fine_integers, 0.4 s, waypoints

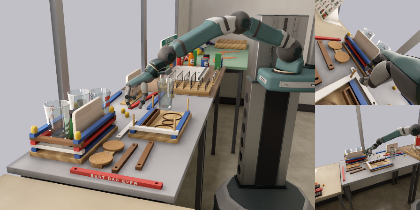R 417 -712 921, 21 -8 -97, 22 -97 13, 14, tips 15 27 124, 15 67 125, 6 43 75. Base. Camera 1566 -599 1312, -95 -2 -32, -2 100 1
41686,-71225,92078,29970,3507,3104,1368,1509,2652,12397,1545,6708,12527,621,4332,7466,0,0,0

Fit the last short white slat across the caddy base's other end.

40162,-73053,91596,30454,-417,5633,1383,1513,2542,12441,1562,6766,12564,625,4332,7423,-64,0,-4
